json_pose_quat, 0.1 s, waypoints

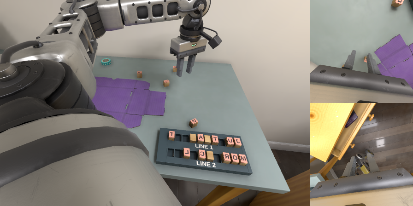R 270 -370 113, 0 0 -100, -68 -74 0, 34. L 438 368 92, -1 -1 -100, -99 12 0, 34. Base. Head 54 46. Camera 87 66 386, 41 57 -72, 81 -58 0
{"right": {"position": [0.270, -0.370, 0.113], "rotation": [0.001, 0.931, -0.364, -0.001], "gripper": 0.034}, "left": {"position": [0.438, 0.368, 0.092], "rotation": [0.005, 0.665, -0.747, 0.002], "gripper": 0.034}, "base": [0.000, 0.000, 0.000], "head": [0.947, 0.799]}

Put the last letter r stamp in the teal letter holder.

{"right": {"position": [0.270, -0.369, 0.113], "rotation": [0.000, 0.931, -0.364, 0.001]}, "left": {"position": [0.472, 0.420, 0.086], "rotation": [0.001, 0.565, -0.825, 0.000]}, "head": [0.935, 0.800]}
